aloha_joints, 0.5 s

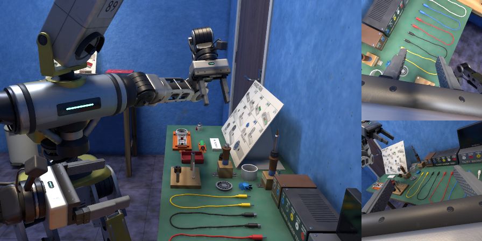R joints 21 36 -11 121 -71 62 -33, 386 -70 260, 12 99 -7, 97 -13 -19, 110. L joints -39 75 93 135 -68 99 11, 280 341 328, 56 -22 -80, -43 -90 -5, 54. Torso joints 378. Base. Camera 855 -312 570, -70 63 -33, 66 75 2
[-0.674, 1.302, 1.627, 2.364, -1.186, 1.736, 0.198, 0.49, 0.365, 0.627, -0.192, 2.119, -1.232, 1.083, -0.574, 1.00, 0.378, 0.000, 0.000, 0.000]

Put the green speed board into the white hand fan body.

[-0.762, 1.391, 1.482, 2.006, -1.344, 1.978, -0.235, 0.49, 0.364, 0.627, -0.192, 2.119, -1.232, 1.083, -0.574, 1.00, 0.378, 0.000, 0.000, 0.000]
